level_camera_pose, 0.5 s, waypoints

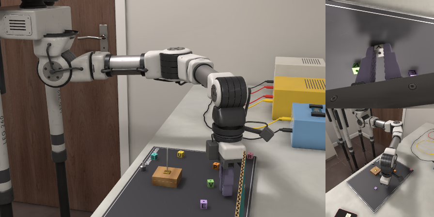R 142 453 870, 1 100 0, 14 0 -99, 14. Camera 482, 0 29 96, 100 0 0
R535613467501600500514500401014

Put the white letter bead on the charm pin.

R533598469501600500506500400000
